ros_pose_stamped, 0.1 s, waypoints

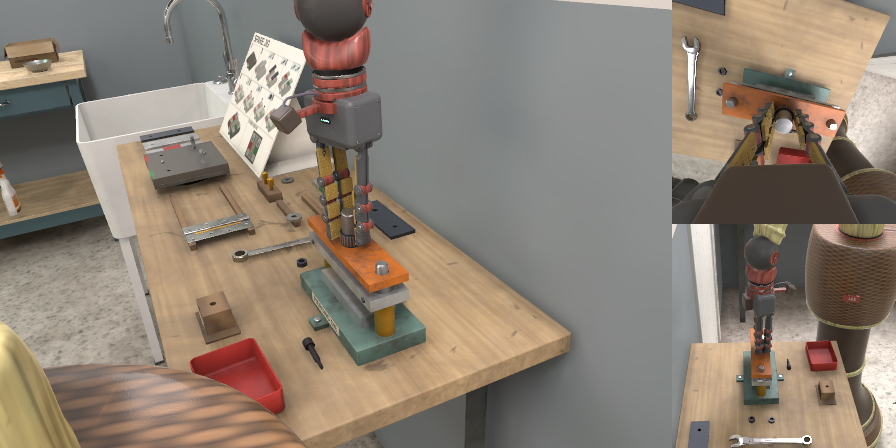R 563 -254 142, 0 0 -100, -87 -50 0, 30. Camera -87 -155 483, 88 -11 -46, -16 -98 -8
pose: {position: {x: 0.5631, y: -0.2536, z: 0.1417}, orientation: {x: 0.865, y: -0.501, z: 0.002, w: 0.000}}
gripper: {position: 0.0302}

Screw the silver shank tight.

pose: {position: {x: 0.5629, y: -0.2534, z: 0.1412}, orientation: {x: 0.562, y: -0.827, z: 0.002, w: -0.004}}
gripper: {position: 0.0002}
